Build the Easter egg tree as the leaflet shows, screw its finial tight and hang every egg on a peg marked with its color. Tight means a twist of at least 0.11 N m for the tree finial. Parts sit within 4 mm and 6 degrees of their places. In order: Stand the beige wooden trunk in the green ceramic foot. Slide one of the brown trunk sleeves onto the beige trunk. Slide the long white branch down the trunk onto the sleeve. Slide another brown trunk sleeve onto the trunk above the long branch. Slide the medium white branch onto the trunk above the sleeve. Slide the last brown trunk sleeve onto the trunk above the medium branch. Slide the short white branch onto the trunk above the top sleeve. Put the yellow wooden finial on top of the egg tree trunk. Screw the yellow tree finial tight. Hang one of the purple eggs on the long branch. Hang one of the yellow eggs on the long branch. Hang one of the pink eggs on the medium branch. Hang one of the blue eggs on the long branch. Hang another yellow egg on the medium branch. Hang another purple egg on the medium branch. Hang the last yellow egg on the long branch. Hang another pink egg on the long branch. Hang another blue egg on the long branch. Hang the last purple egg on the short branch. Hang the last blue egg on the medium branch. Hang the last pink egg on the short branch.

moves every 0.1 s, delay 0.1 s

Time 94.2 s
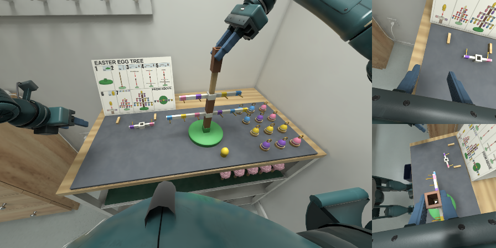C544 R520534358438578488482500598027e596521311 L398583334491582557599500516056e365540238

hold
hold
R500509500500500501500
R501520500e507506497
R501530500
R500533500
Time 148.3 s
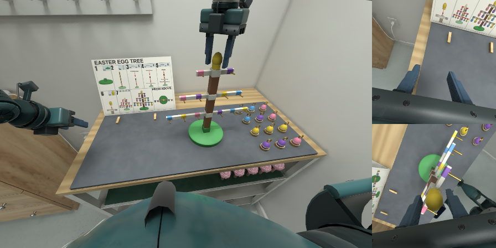C544 R522539358501600498579498438048e576498309 L397584333491582556599500516056e365547238

R500483500
R501469500
R503461500502498500500
R509459502504496499500e492485490
R518463504506492499500
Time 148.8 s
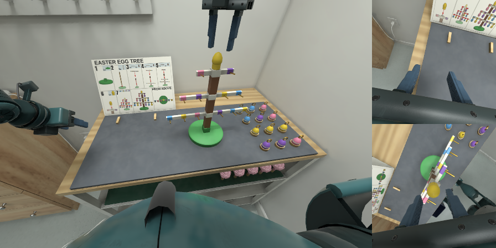C544 R523525358501600500580500440048e573495307 L397584333491582556599500516056e365547238

R525471505509489499500
R530480505510489499500
R533489503510488499500
R537499502511487498500e541505482
R542510500512486498500e549511479
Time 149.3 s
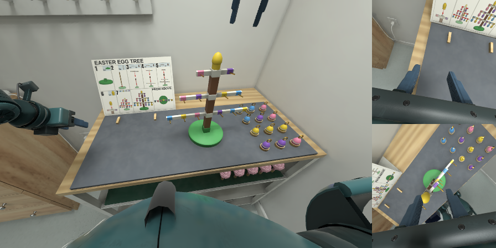C544 R538514361501598518591507458048e581491301 L397584333491582556599500515056e365547238

R545519498512486498500
R545524498512486499508
R545528497512486499500
R543531497512486498500
R541533499512486498500
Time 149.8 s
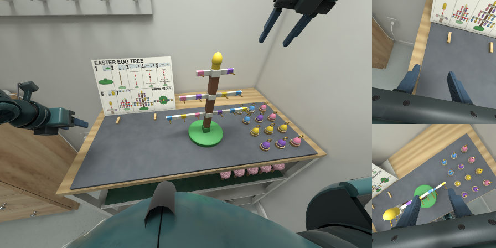C544 R562526360495592540598511486056e609504289 L397584333491582556599500515056e365547238

R540534501512486499500
R538534502512486499500
R535534504512486498500
R532534505512486498500
R531535507512486499500
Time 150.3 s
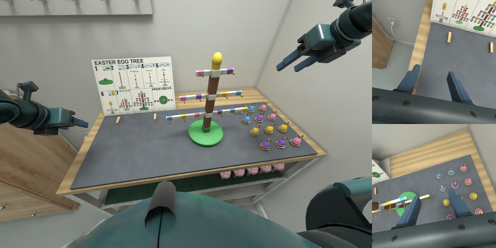C544 R583545361484580558598508516056e627529274 L397584333491582556599500515056e365547238

R529535508512486499500
R527533508512486498500
R520526507509489498500
R513518505506493499500e500514489
R506509502503497500500
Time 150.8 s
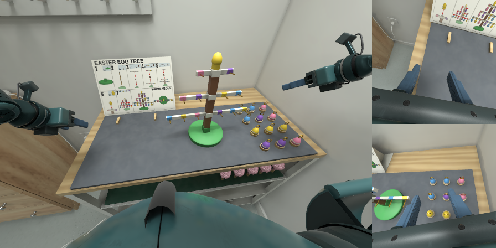C544 R597562365471568567592501539056e632545260 L397584333491582556599500516056e365547238

R502501501
hold
hold
B498499500
B488497500
B474494500
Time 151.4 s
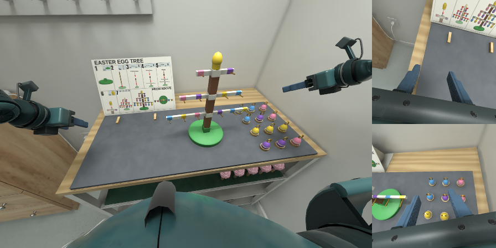C544 R598563366470567568591500540056e632547258 L397584333491582556599500516056e365547238

B465491499
B466491499
B478494500
hold
hold
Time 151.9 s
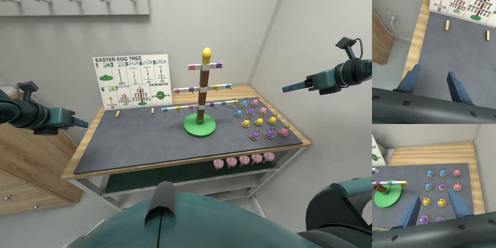C544 R598562366470567568591500540056e631547260 L397583334491582556599500516056e365547239

hold
hold
hold
hold
hold
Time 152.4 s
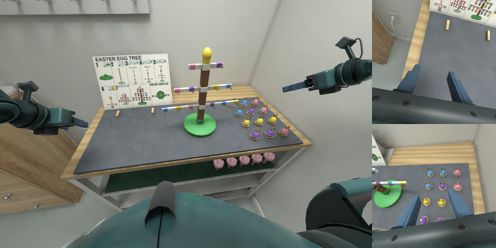C544 R598563366470567568591500540056e632547259 L397584334491582556599500516056e365547238

hold
R496510494501502500500
R491522489501504500500
R488531484502505501500
R486536481503506501494
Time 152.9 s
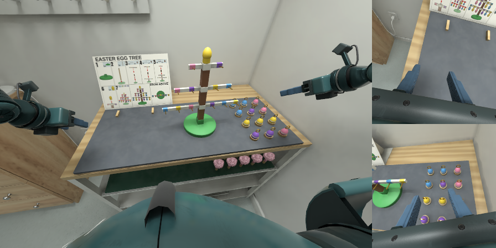C544 R596567363472566569593500538056e632550256 L397584333491582556599500516056e365547238

R485540479503506501500e497520475
R485540480502506501500e497513478
R484540480502507501500e499501480
R484540479503507501500e500492483
R485539480503507501500e500493490
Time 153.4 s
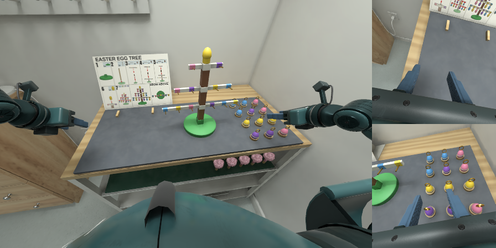C544 R588588352480562575597500526050e631556243 L397584334491582556599500516056e365547238

R486537481502506501500e501493496
R488530484502505500500e501496500
R491522489502504500500e500501503
R495511495e501500502
hold
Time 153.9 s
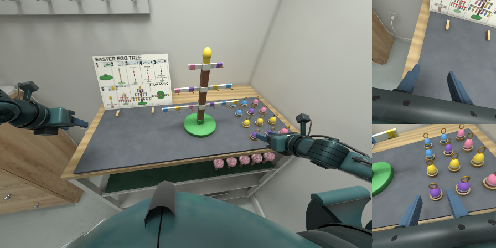C544 R581606343487559580599500516050e632554241 L397584334491582556599500516056e365547238

R500500500
hold
R501501501
R501505507500501500500
R500510514499502500500e503490527
R500514518e503483536
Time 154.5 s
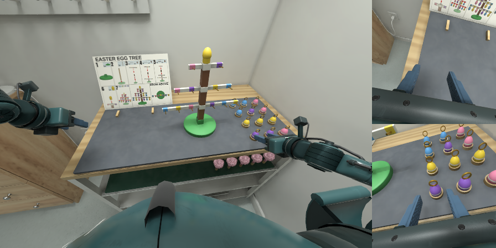C544 R581608343488558580599500515050e632554243 L397584334491582556599500516056e365547238

R499515518500501500500e501484536
R499513515e499487532
R498511512
R498506507
hold
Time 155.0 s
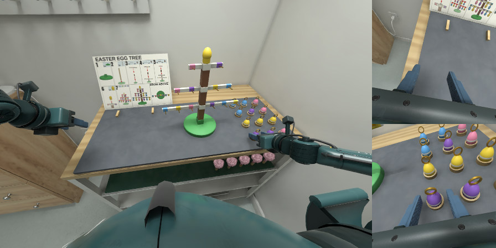C544 R580615352489559580599500513050e632546261 L397584333491582556599500516056e365547238

R501500500
R501500500500500500460
R500500500500500500460
R500500500500500500460
R500500500500500500460
